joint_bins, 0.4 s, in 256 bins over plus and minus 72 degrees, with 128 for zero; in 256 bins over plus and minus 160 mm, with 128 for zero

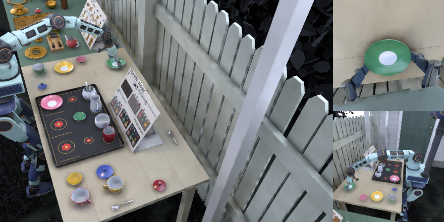R joints -27 81 -24 47 30 41 -3, 740 211 10, 27 4 -96, -14 99 0, 129. Torso joints 401. Base. Camera 126 -1606 1443, 36 61 -70, 90 -44 9

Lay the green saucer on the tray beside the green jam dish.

125 113 128 150 132 123 117 225 128 128 128 128
